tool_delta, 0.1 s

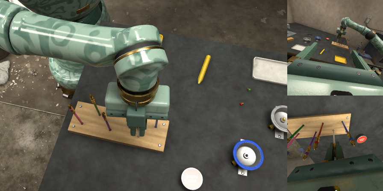R -11 520 149, -2 96 -28, 100 0 -7, 7. L 151 387 623, -18 10 -98, -98 -6 18, 110. Camera 627, 0 92 40, 100 0 0

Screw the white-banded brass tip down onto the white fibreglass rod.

R502498500512500547498 L500500500
